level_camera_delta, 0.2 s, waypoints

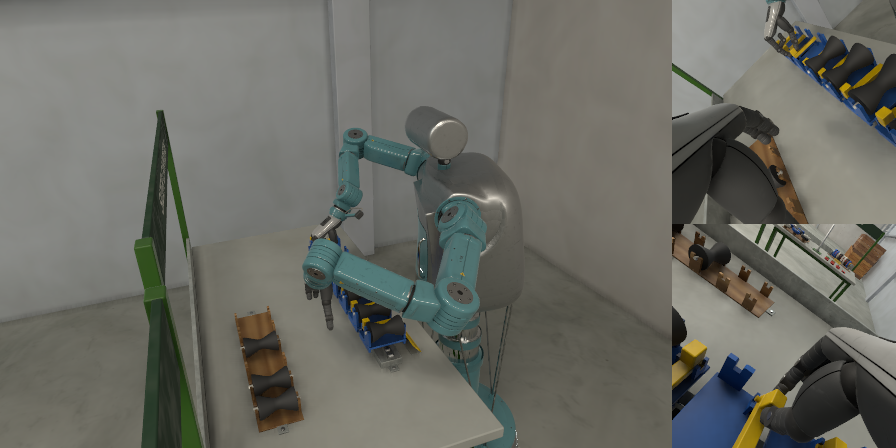R -73 749 1378, 4 99 -16, -95 -2 -31, 6, tips 16 31 124, 16 59 125, 7 45 62. L -69 658 943, 0 100 0, 32 0 -95, 96, tips 15 22 118, 21 -115 119, 5 -115 120. Base. Camera 849, -2 42 91, 100 5 0

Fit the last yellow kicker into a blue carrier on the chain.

R501505497514500504494t500512496i502489496m500499501 L500500500t500500500i500500500 B500500500
